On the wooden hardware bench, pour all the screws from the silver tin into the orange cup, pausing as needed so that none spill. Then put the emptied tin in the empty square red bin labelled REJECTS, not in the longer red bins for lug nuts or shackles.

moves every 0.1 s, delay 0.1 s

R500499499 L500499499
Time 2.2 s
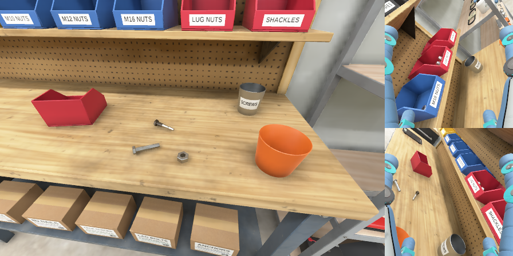C536 R567494301410507543544508590126t500427623i572500623m500572623r428500623e599539228 L428475325597508522521503402126t500573623i573500623m500427623r427500623e382522263

R500499500
R499500501500501499500
R497503505499502497500
R495506509498504494500
R492510515497506491500
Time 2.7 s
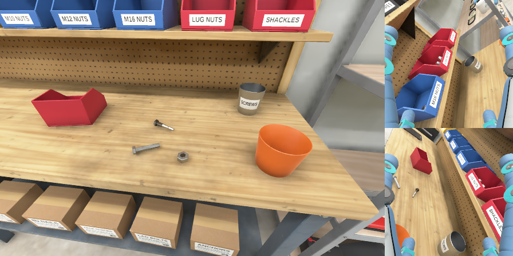C536 R565496304412512546547507588126t500427623i572500623m500572623r428500623e600539229 L428475325597508522521503402126t500573623i573500623m500427623r427500623e382522263

R489514520497508489500
R486516523497509487500
R485518524496510485500
R485519524496510485500
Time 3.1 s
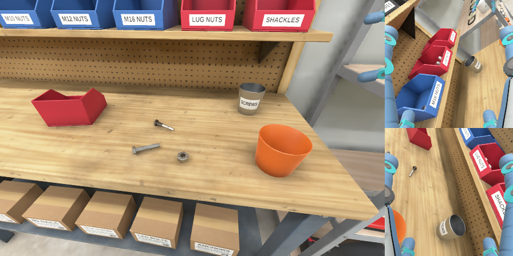C536 R560504314423531555558501581126t500427623i572500623m500572623r428500623e600537233 L428475325597508522522503402126t500573623i573500623m500427623r427500623e382522263

R485519525496510485500
R485519526495510485500
R486518527495510485500
R486518527495510485500
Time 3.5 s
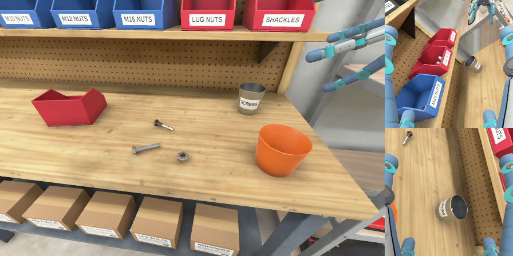C536 R554514326441551562569492572126t500427623i572500623m500572623r428500623e598534241 L428475325597508522522503402126t500573623i573500623m500427623r427500623e382522263

R485518526496510485500
R484519525496511485500
R484520525496511485500
R484520525496510485500
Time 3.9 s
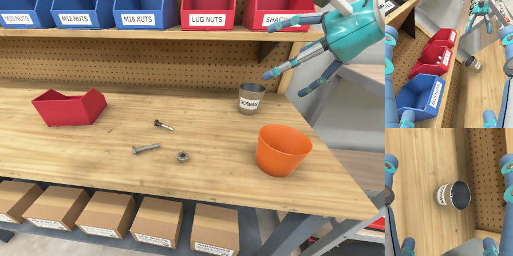C536 R546524339467568566576477561126t500427623i572500623m500572623r428500623e592531251 L428475325597508522522503402126t500573623i573500623m500427623r427500623e382522263

R484519526496510485500
R485518527495510485500
R488516529495510486500
R492513529495508487500
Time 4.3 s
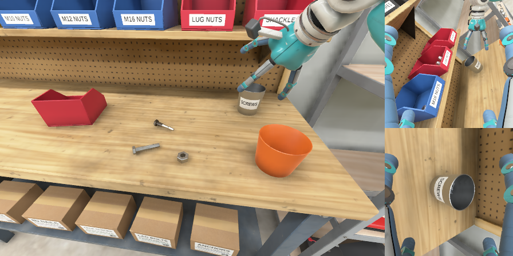C536 R541532349490576564578466552126t500427623i572500623m500572623r428500623e582525262 L428475325597508522522503402126t500573623i573500623m500427623r427500623e382522263

R496509527494507489500
R498505521495506492500
R499502514497504494500
R500500507
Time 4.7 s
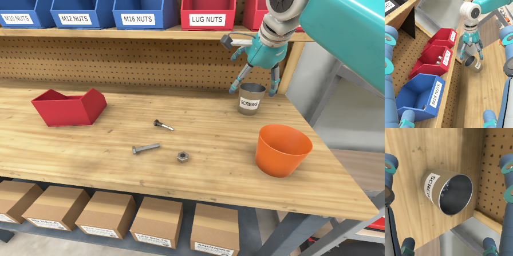C536 R541536359506581559577459548126t500427623i572500623m500572623r428500623e574516270 L428475325597508522522503402126t500573623i573500623m500427623r427500623e382522263

hold
R501498500500500500500
hold
hold
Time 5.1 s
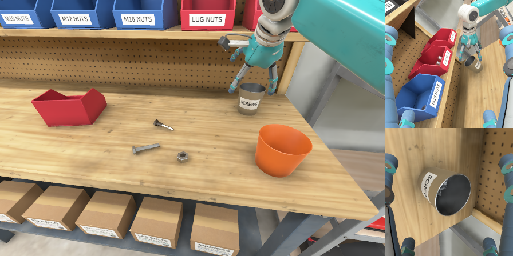C536 R541536360507581558577458548126t500427623i572500623m500572623r428500623e573515271 L428475325597508522522503402126t500573623i573500623m500427623r427500623e382522263

R501500500
R502503501t500501500i499500500m500499500r501500500
R506509504t500509500i491500500m500491500r509500500
R512516508t500508501i496500501m500496501r504500501
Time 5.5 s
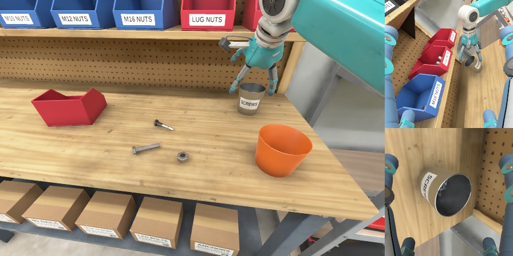C536 R542538361507581558577458548126t500430624i570500624m500570624r430500624e574516271 L428475325597508522521503402126t500573623i573500623m500427623r427500623e382522263

R515522511t500505501i492500502m500492502r508500502
R515525513t500502499i497500499m500497499r503500499
R512525514t500501499i498500499m500498499r502500499
R508522514t500501499i499500498m500499498r501500498
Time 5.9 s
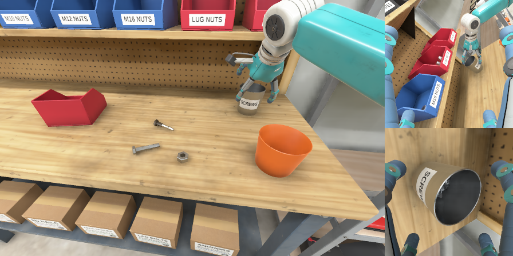C536 R548549367507581558577458548113t500436623i563500624m500563624r437500624e574516271 L428475325597508522522503402126t500573623i573500623m500427623r427500623e382522263

R504519513t500503500i498500499m500498499r502500499
R502517513t500501501i497500501m500497501r503500501
R501514511t500507501i489500502m500489502r511500502
R500509507t500501500i496500500m500496500r504500500
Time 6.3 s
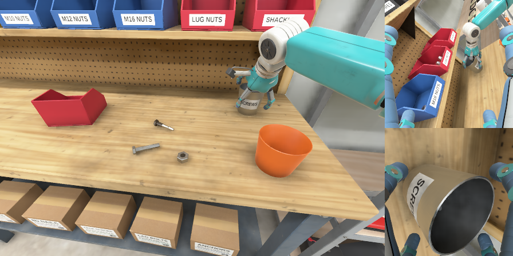C536 R550558373507581558577458548103t500441624i557500624m500557624r443500624e570512273 L428475325597508522522503402126t500573623i573500623m500427623r427500623e382522263

R500504503t500505500i491500500m500491500r509500500
Rt500497499i504500499m500504499r496500499
Rt500498499i506500499m500506499r494500499
R500498499t500503499i497500499m500497499r503500499
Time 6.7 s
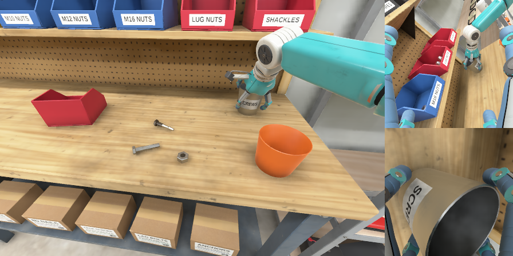C536 R550559373507581559577458548105t500440623i558500624m500558624r442500624e569511274 L428475325597508522522503402126t500573623i573500623m500427623r427500623e382522263

Rt500507500i497500500m500497500r503500500
Rt500507500i496500500m500496500r504500500
Rt500505500i495500500m500495500r505500500
Rt500502500i496500500m500496500r504500500
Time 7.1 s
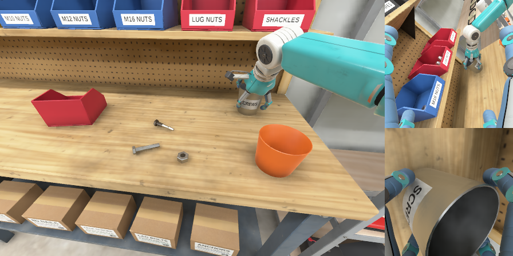C536 R550559373507581559577458548091t500448623i552500623m500552623r448500623e569511274 L428475325597508522522503402126t500573623i573500623m500427623r427500623e382522263

Rt500501500i496500500m500496500r504500500
Rt500502500i495500500m500495500r505500500
Rt500503500i501500500
Rt500504500i501500500m500495500r505500500
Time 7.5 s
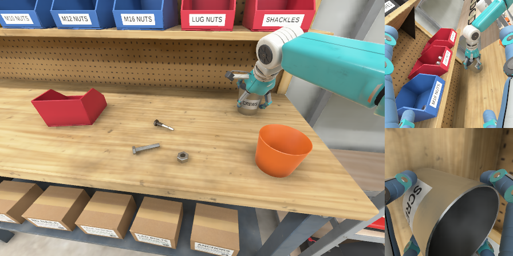C536 R550559373507581559577458548086t500449623i551500623m500548623r452500623e569511274 L428475325597508522522503402126t500573623i573500623m500427623r427500623e382522263

Rt500499500i499500500m500499500r501500500
Rt500504500i489500499m500492499r507500499
Rt500509500i482500499m500485499r514500499
Rt500513499i480500498m500482497r518500497
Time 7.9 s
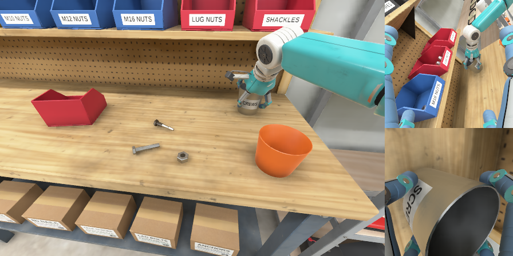C536 R550559373507581559577458548082t500451623i548500623m500546623r453500623e569511274 L428475325597508522521503402126t500573623i573500623m500427623r427500623e382522263

Rm500483498r518500498
Ri483500499m500484498
Ri484500499
R500499499
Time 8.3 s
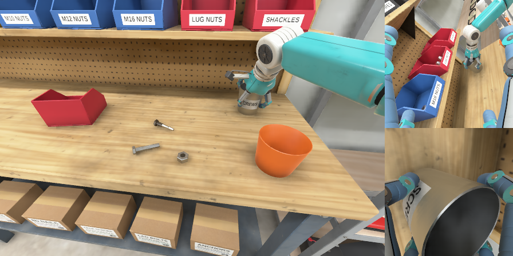C536 R550559373507581559577458548080t500451623i547500623m500545623r454500623e569511274 L428475325597508522522503402126t500573623i573500623m500427623r427500623e382522263

hold
R500498499
R499496498
R498492496499500500500
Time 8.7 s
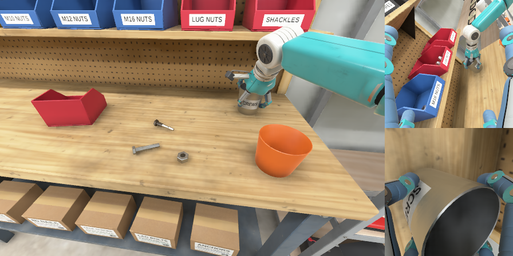C536 R550559373507581558577459548080t500451623i547500623m500545623r453500623e569512274 L428475325597508522522503402126t500573623i573500623m500427623r427500623e382522263

R498487493499502501500
R496484488498505503500
R493484482496508505500
R489485477495510507500
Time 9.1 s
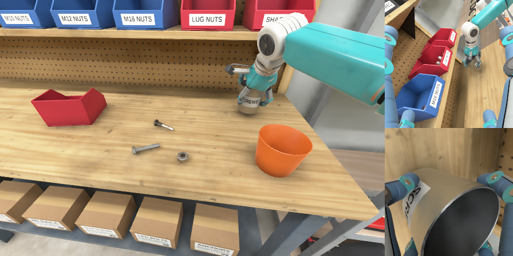C536 R548554368508584554582464544080t500451623i547500623m500545623r453500623e570514272 L428475325597508522521503402126t500573623i573500623m500427623r427500623e382522263

R487487474494512508500
R487489471493514509500i485499498m499485498r518499497e497509494
R487489470493514509500i485499498m499485498r518499497
R487490470492514509500i485499498m499485498r518499497 L500498499
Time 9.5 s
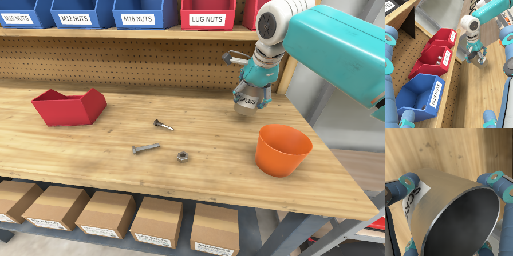C536 R542549355506590543594481528080t500451623i547500623m500545623r453500623e569518269 L428475325597508522521503402126t500573623i573500623m500427623r427500623e382522263

R488491472492514510500i485499498m499485498r518499497
R488491473492514510500i485499499m499485498r518499497
R489491474492514510500i485498499m499485498r518498497
R489491475491513510500i485498499m499485498r518498497
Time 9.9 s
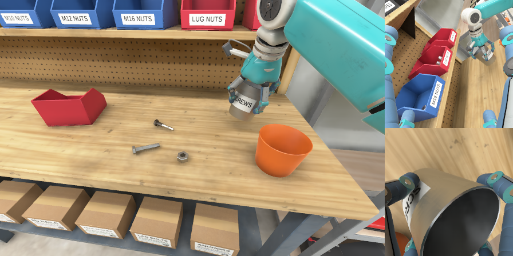C536 R537546344501595532599495511080t500451623i547500623m500545623r454500623e565521266 L428475325597508522521503402126t500573623i573500623m500427623r427500623e382522263

R489492475491513510500i485498498m499485498r518498497
R488492475492513510500i485498498m498485498r518498497
R489493474492514510500i485498498m498485498r518498497
R489493472492514510500i485498499m498485498r518498497e491509490
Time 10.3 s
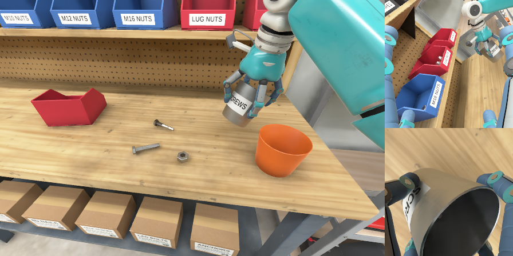C536 R531543332491598519598512487080t500451623i547500623m500545623r454500623e559524263 L428475325597508522521503402126t500573623i573500623m500427623r427500623e382522263

R489493471493513511500i485498499m498485498r518498497e513507494
R490495470493513511500i485498499m498485498r518498497e532505498
R494497470491513510500i485498499m498485498r518498497e534503498
R496498473490512510500i485498499m498485498r518498497e526504496
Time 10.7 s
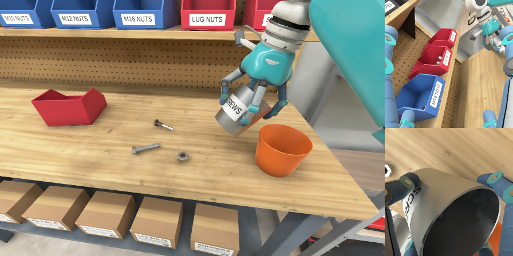C536 R528542320481597511592522468080t500451623i547500623m500545623r454500623e568527261 L428475325597508522521503402126t500573623i573500623m500427623r427500623e382522263

R498498477490512511500i485498499m498485498r518498497e520505494
R502499481490511511500i485497499m498486498r518497497e516505493
R505499486489510510500i485497499m498486498r518497497e513503493
R506499491490509508500i485497499m498486498r518497497e510502495
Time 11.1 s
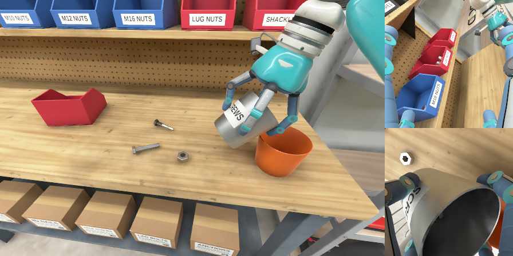C536 R528541312467594501581529449080t500451623i547500623m500544623r454500623e576529258 L428475325597508522521503402126t500573623i573500623m500427623r427500623e382522263

R506499494491507507500i485497499m498486499r518497498e508502496
R505499496494505505500i485497499m498486499r518497498e506502498
R503499497496503503500i485497499m497486498r518497497e503501499
Ri485497499m497486498r518497497
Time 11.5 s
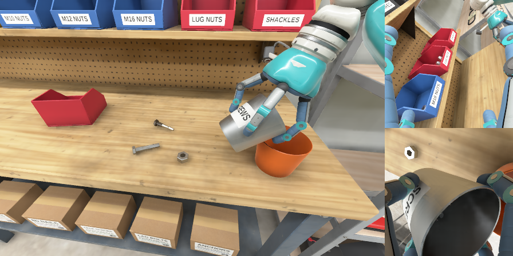C536 R530542310460592494574529440080t500451623i547500623m500545623r454500623e578530257 L428475325597508522522503402126t500573623i573500623m500427623r427500623e382522263

R500498499i485497499m497486498r518497497
Ri485497499m497486498r518497497
Ri486497499m497486498r519497497
Ri486497499m497486499r519497497
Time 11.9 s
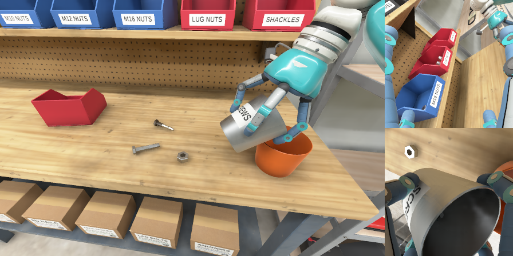C536 R530542310460591494574529439080t500451623i547500623m500544623r454500623e578530257 L428475325597508522522503402126t500573623i573500623m500427623r427500623e382522263

Ri486497499m497486499r519497497
R500497499t500512499i486497499m497487499r519497497
Ri486497499m497486498r519497497
R500497499i486497499m497486498r519497497
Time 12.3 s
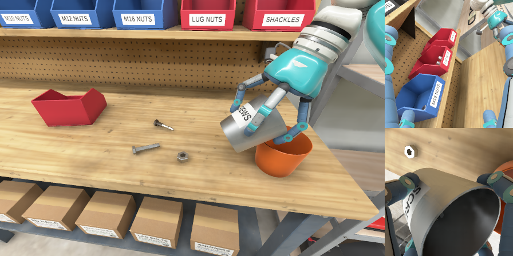C536 R530542310460591494574529439080t500451623i547500623m500545623r454500623e578530257 L428475325597508522522503402126t500573623i573500623m500427623r427500623e382522263

Ri486497499m497486498r519497497
Ri486497499m497487499r519497497
Ri486497499m497487499r519497497
R500498499500500501500i486497499m497487499r519497497
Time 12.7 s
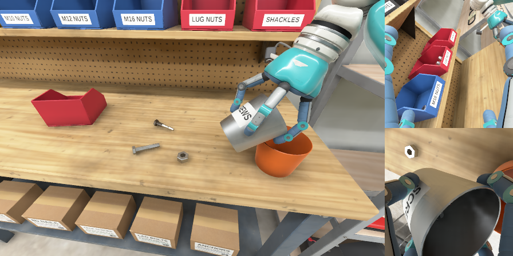C536 R530542310460591494574529439080t500451623i547500623m500545623r454500623e578530257 L428475325597508522522503402126t500573623i573500623m500427623r427500623e382522263

R500497499500500502500i486496499m497487498r519497497
R501497499499501505500i486496499m497487498r519497497
R502497499499501508500i486496499m497487498r519496497
R503498498499500511500i486496499m497487499r519496497e508504493
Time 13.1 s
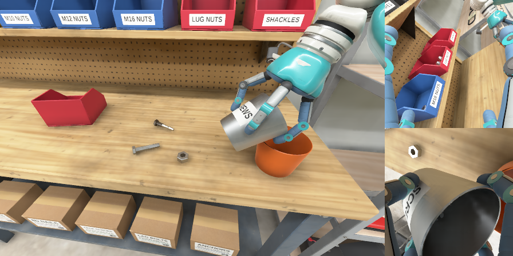C536 R530541310452587493571534438080t500451623i547500623m500545623r454500623e578531256 L428475325597508522522503402126t500573623i573500623m500427623r427500623e382522263

R504497498499500515500i486496499m497487499r519496497e514504492
R506497499498500516500i486496499m497487499r519496497e516503491
R507497499498500517500i487496500m497487499r520496497e516502491
R507496500498500517500i487496500m497487499r520496497e513503491
